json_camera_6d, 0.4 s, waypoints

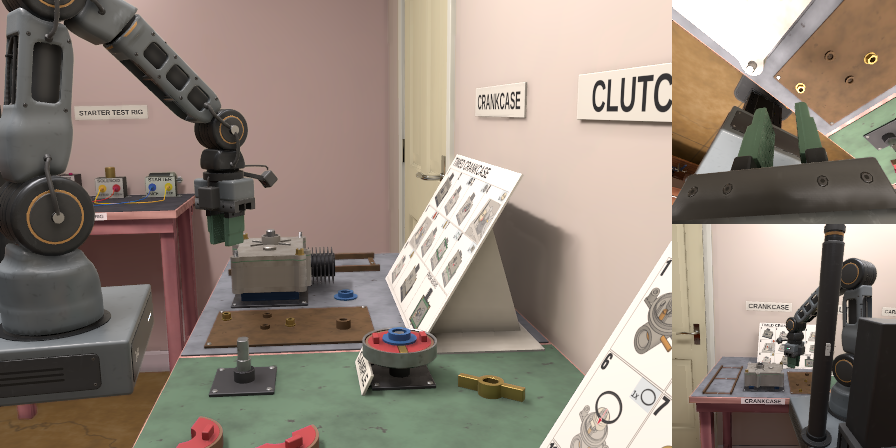R -193 23 1131, 2 98 18, 83 9 -55, 25. Base. Camera 354, -2 -98 -17
{"arm": {"position": [-0.193, 0.023, 1.131], "rotation": [0.559, -0.163, 0.813, 0.829, 0.085, -0.553], "gripper": 0.025}, "base": [0.000, 0.000, 0.000]}

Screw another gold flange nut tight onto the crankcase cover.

{"arm": {"position": [-0.192, 0.083, 1.101], "rotation": [0.325, -0.173, 0.930, 0.946, 0.040, -0.323], "gripper": 0.025}, "base": [0.000, 0.000, 0.000]}
